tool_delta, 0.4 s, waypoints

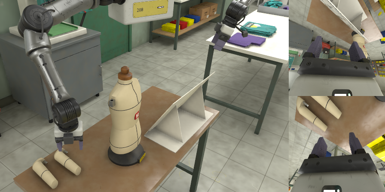R -257 679 731, -7 99 11, 98 5 18, 64. L 367 437 1202, -34 94 2, -12 -2 -99, 78. Base. Camera 877, 2 53 85, 100 -3 0

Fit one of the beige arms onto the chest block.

R534485582504501450500 L500500500500500500500 B500500500
